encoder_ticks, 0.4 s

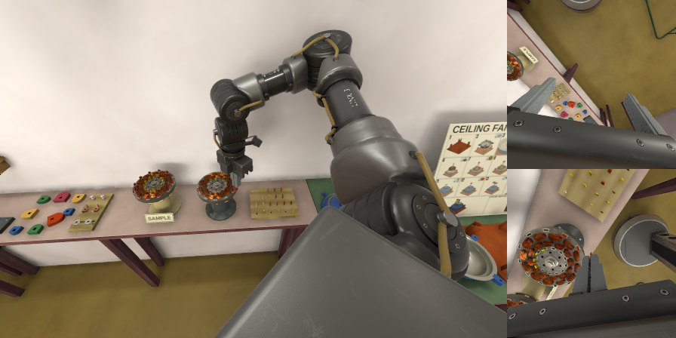R joints 113 48 -121 118 -72 7 65, 458 -340 215, 0 0 -100, -100 -4 0, 2. L joints 139 11 -137 68 -81 56 131, 583 246 498, 0 0 -100, 0 100 0, 110. Torso joints 793. Base. Head -46 43. Camera 108 -60 694, 51 -53 -68, -72 -69 0
3333,2594,676,3393,1233,2132,2785,2,3624,2170,484,2819,1125,2686,3533,110,793,0,0,2048,1524,2538

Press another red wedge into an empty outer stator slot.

3276,2525,691,3329,1260,2115,2954,0,3625,2171,485,2821,1125,2686,3534,110,792,0,0,2048,1524,2538
